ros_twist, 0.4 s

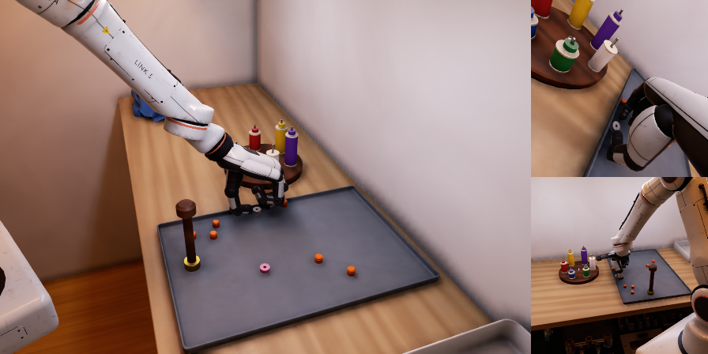R 647 -90 11, -3 -15 -99, 93 -37 3, 12, tips 24 42 155, 25 90 156, 9 62 105, -14 57 94, -30 56 85. Base. Camera 112 -676 603, 58 62 -53, 73 -68 1

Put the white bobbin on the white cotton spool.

twist: {linear: {x: -0.001, y: 0.001, z: -0.018}, angular: {x: 0.00, y: 0.00, z: 0.00}}
gripper: {position: 0.013}
thumb: {thumb_x: 0.000, thumb_y: 0.000, thumb_z: 0.000}
index: {index_x: 0.000, index_y: 0.000, index_z: 0.000}
middle: {middle_x: 0.000, middle_y: 0.000, middle_z: 0.000}
ring: {ring_x: 0.000, ring_y: 0.000, ring_z: 0.000}
little: {little_x: 0.000, little_y: 0.000, little_z: 0.000}
cmd_vel: {linear: {x: 0.000, y: 0.000}, angular: {z: 0.000}}
